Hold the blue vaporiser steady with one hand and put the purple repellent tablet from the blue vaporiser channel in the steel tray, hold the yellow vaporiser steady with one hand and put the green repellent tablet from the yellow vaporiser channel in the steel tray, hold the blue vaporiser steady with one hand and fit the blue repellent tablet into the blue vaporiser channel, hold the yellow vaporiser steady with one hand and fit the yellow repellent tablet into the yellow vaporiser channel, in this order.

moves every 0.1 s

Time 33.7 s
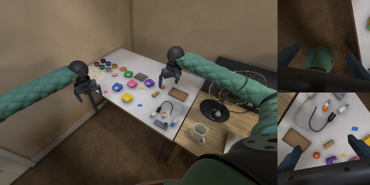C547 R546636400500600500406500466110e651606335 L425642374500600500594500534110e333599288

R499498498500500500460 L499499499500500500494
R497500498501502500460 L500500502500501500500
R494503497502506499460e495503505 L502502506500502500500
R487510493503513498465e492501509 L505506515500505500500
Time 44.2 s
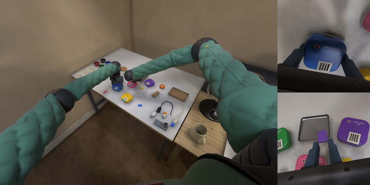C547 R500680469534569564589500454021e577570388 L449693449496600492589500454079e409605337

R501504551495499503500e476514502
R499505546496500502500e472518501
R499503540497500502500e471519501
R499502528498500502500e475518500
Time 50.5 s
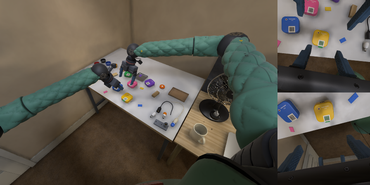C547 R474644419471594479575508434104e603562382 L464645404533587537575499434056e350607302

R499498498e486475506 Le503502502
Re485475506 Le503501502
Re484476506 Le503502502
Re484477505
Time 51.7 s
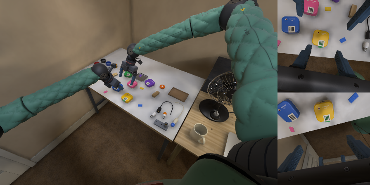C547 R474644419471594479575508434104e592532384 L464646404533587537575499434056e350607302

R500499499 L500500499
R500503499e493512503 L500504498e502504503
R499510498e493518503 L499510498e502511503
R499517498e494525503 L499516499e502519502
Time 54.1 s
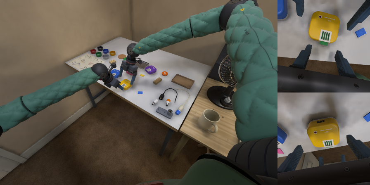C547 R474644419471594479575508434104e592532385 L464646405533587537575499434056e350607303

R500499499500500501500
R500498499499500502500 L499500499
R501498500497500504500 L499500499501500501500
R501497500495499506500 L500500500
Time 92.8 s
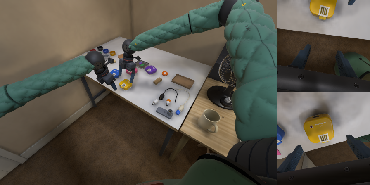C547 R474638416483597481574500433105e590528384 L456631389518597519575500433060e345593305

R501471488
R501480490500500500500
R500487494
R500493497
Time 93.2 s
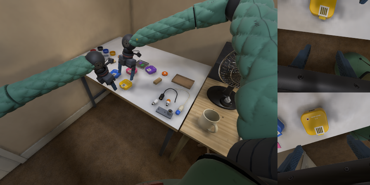C547 R475629413483597481574500433105e592523383 L456631389518597519575500433060e345593305

hold
hold
hold
hold
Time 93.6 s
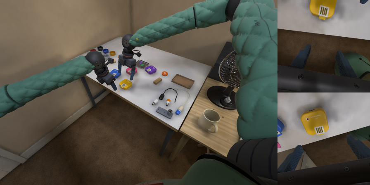C547 R475629413483597481574500433105e593523382 L456631389518597519575500433060e345593305

hold
hold
hold
hold
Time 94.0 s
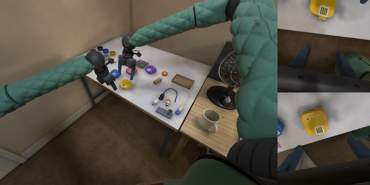C547 R475629413483597481574500433105e593523382 L456631389518597519575500433060e345593305

done
